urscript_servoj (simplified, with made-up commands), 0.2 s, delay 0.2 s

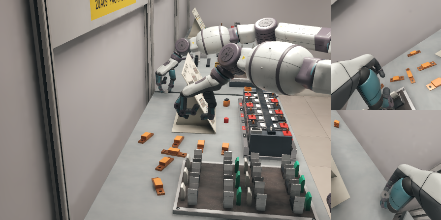R joints 125 41 -120 42 -41 46 135, 985 -474 28, 0 0 -100, 87 49 0, 11, tips 21 34 153, 24 77 155, 9 54 86. L joints 139 63 -106 110 67 -62 54, 776 307 171, 3 0 -100, -100 1 -3, 22, tips 25 -28 133, 25 -88 135, 8 -55 93. Torso joints 398. Base. Camera 709 1514 660, 13 -93 -35, -99 -14 0
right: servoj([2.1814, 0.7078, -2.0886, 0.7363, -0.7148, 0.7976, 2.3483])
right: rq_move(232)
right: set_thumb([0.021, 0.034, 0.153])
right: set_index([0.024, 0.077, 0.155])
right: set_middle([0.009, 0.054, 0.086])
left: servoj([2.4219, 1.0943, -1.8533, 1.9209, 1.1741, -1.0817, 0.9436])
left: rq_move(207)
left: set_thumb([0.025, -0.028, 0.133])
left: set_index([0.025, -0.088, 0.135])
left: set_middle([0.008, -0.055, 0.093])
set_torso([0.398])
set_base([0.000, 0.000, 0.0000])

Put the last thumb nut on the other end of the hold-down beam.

right: servoj([2.3441, 0.7083, -2.1371, 0.7522, -0.7341, 0.9133, 2.4233])
right: rq_move(255)
right: set_thumb([0.022, 0.045, 0.150])
right: set_index([0.025, 0.067, 0.151])
right: set_middle([0.009, 0.054, 0.080])
left: servoj([2.4198, 1.0939, -1.8544, 1.9199, 1.1730, -1.0800, 0.9440])
left: set_middle([0.008, -0.054, 0.092])
set_torso([0.399])
set_base([0.000, 0.000, 0.0003])
